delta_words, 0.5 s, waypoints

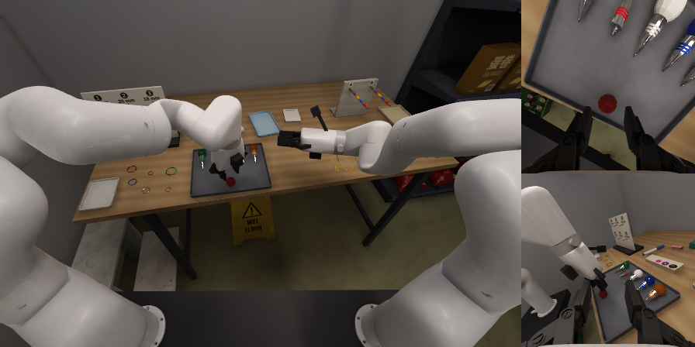R 80 462 559, -99 3 17, 17 34 92, 47. L -107 565 513, -9 99 11, 78 0 63, 45. Camera 644, 0 75 66, 100 0 0

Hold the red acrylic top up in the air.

R right 0 L down 43 tipaway 0
